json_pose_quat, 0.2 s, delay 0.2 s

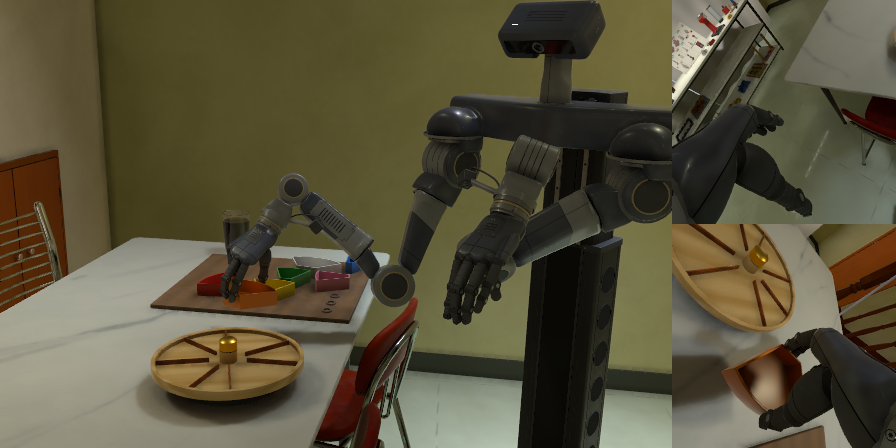R 467 -457 105, 3 -25 -97, 99 15 0, 84, tips 15 -2 125, 24 97 126, 6 97 125, -10 42 56, -22 42 51. L 493 144 243, 0 0 -100, -100 -1 0, 96, tips 15 12 123, 21 -106 124, 4 -106 125, -12 -107 122, -28 -104 102. Base. Camera 1372 729 627, -68 -69 -25, -71 70 1
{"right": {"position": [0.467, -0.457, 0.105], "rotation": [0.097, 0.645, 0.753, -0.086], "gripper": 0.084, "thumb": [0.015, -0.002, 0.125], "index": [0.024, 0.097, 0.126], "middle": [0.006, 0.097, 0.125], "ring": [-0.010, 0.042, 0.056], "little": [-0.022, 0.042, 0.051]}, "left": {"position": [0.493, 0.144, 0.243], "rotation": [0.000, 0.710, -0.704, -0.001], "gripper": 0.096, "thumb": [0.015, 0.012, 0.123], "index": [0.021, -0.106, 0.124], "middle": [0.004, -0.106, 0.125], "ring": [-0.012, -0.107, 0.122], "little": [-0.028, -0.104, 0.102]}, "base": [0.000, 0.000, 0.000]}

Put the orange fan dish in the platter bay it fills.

{"right": {"position": [0.520, -0.378, 0.105], "rotation": [0.102, 0.585, 0.801, -0.077], "gripper": 0.069, "thumb": [0.015, 0.013, 0.126], "index": [0.023, 0.090, 0.127], "middle": [0.006, 0.089, 0.125], "ring": [-0.011, 0.042, 0.056], "little": [-0.021, 0.041, 0.051]}}
